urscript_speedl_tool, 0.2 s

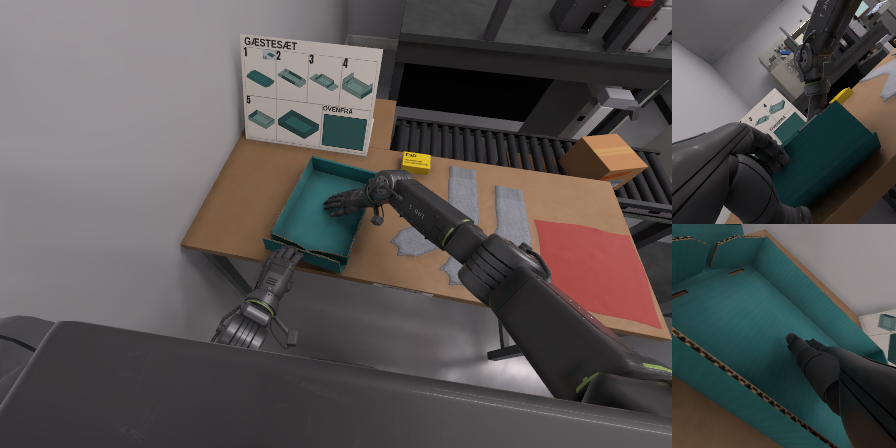R 48 675 427, 7 100 -2, -91 7 42, 25, tips 46 87 62, 22 120 81, 4 130 84, -15 122 81, -33 101 75. L -94 598 243, 18 82 55, -26 58 -78, 45, tips 13 -10 104, 18 -68 106, 3 -68 105, -10 -69 102, -23 -70 91. Base. Head 8 59. Camera 1473, 0 86 52, 100 0 0

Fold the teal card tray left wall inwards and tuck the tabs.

speedl(in_tool([0.000, 0.000, 0.000, 0.00, 0.00, 0.00]), a=5) # right
rq_move(177) # right
set_thumb([0.000, 0.000, 0.000]) # right
set_index([0.000, 0.000, 0.000]) # right
set_middle([0.000, 0.000, 0.000]) # right
set_ring([0.000, 0.000, 0.000]) # right
set_little([0.000, 0.000, 0.000]) # right
speedl(in_tool([0.013, -0.065, 0.036, 0.00, 0.00, 0.00]), a=5) # left
rq_move(112) # left
set_thumb([0.000, 0.000, 0.000]) # left
set_index([0.000, 0.000, 0.000]) # left
set_middle([0.000, 0.000, 0.000]) # left
set_ring([0.000, 0.000, 0.000]) # left
set_little([0.000, 0.000, 0.000]) # left
set_base([0.000, 0.000, 0.00])
set_head([0.00, 0.00])
